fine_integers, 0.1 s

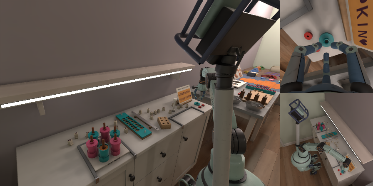R 385 -516 61, 1 -1 -100, 60 -80 1, 29, tips 0 -22 147, 20 11 147, -20 12 147. Base. Camera -152 686 573, 70 -61 -38, -64 -77 5
38501,-51646,6120,29732,9867,39,2938,0,-2247,14702,1967,1116,14663,-1989,1152,14701,0,0,0

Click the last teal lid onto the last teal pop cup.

38575,-51459,5420,29736,9867,37,2943,0,-2245,14706,1996,1159,14626,-2002,1136,14665,3,20,0
